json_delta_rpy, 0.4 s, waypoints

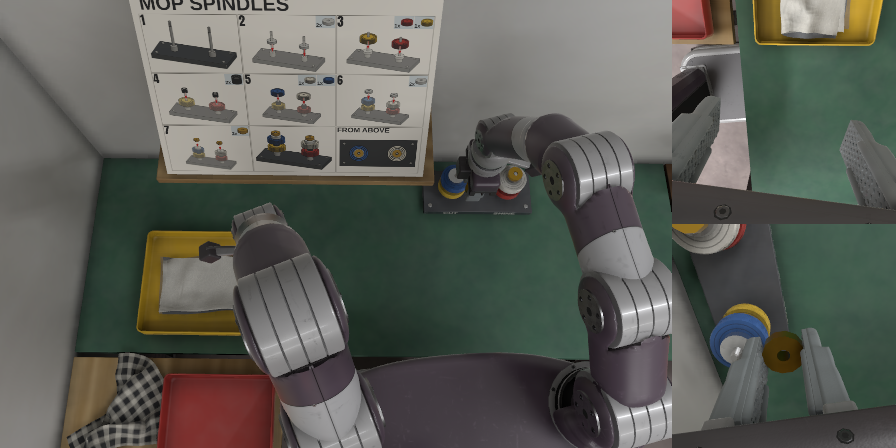R 496 -117 157, -1 -1 -100, -100 8 1, 28. L 307 266 309, -1 0 -100, 96 -27 -1, 93. Base. Camera 55 184 1287, 32 -2 -95, -8 -100 -1

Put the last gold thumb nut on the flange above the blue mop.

{"right": {"position": {"x": 25.9, "y": 6.3, "z": 6.6}, "rotation": {"roll": -0.1, "pitch": 0.0, "yaw": 17.5}, "grip": 0.00}, "left": {"position": {"x": -0.1, "y": 0.0, "z": 0.0}, "rotation": {"roll": 0.1, "pitch": 0.0, "yaw": 0.0}}, "base": {"forward": 0.0, "left": -0.1, "turn_left": 0.0}}
